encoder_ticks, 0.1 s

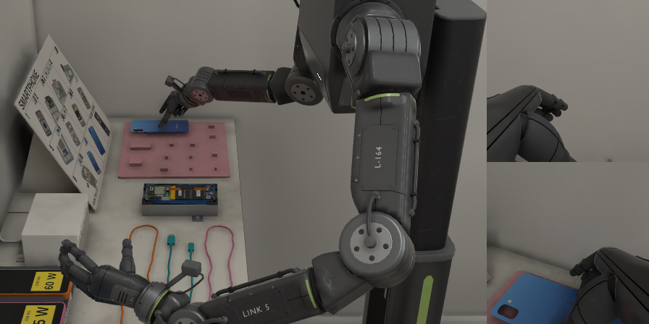R joints -10 22 32 74 -4 -34 87, 371 -620 41, 58 -4 -82, -7 -100 0, 56, tips 13 -8 104, 12 86 105, 5 36 62, -8 34 55, -18 33 50. L joints 6 49 -31 78 19 47 114, 510 270 249, 30 -94 17, -91 -34 -23, 81, tips 13 10 103, 18 -89 104, 3 -89 105, -11 -90 102, -24 -88 86. Torso joints 879. Base. Camera 450 1328 971, -13 -87 -48, -99 14 3
1934,2300,2415,2895,2007,1657,3038,56,13,-8,104,12,86,105,5,36,62,-8,34,55,-18,33,50,2113,2600,1694,2938,2264,2582,3347,81,13,10,103,18,-89,104,3,-89,105,-11,-90,102,-24,-88,86,879,0,0,2048

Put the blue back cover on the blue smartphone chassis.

1960,2295,2412,2834,1986,1700,3042,56,13,-8,104,12,86,105,5,36,62,-8,34,56,-17,33,50,2114,2600,1694,2937,2264,2582,3347,81,13,10,103,18,-89,104,3,-89,105,-11,-90,102,-24,-88,86,879,0,0,2048
